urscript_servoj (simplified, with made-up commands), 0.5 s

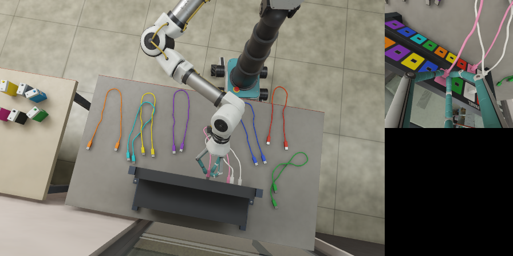R joints 50 48 -67 108 31 -76 -24, 685 -261 183, 56 -10 -82, 14 99 -2, 7, tips 0 -20 198, 6 2 198, -3 2 197. Torso joints 543. Base. Camera 713 -331 1218, -20 -1 -98, -3 100 0
servoj([0.8676, 0.8342, -1.1611, 1.8791, 0.5334, -1.3216, -0.4136])
rq_move(245)
set_thumb([0.000, -0.020, 0.198])
set_index([0.006, 0.002, 0.198])
set_middle([-0.003, 0.002, 0.197])
set_torso([0.543])
set_base([0.000, 0.000, 0.0000])

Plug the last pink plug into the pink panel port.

servoj([0.8756, 0.8236, -1.1603, 1.8536, 0.5372, -1.3124, -0.4251])
rq_move(243)
set_thumb([0.000, 0.001, 0.192])
set_index([-0.005, -0.014, 0.190])
set_middle([0.006, -0.014, 0.190])
set_base([0.000, 0.000, 0.0003])
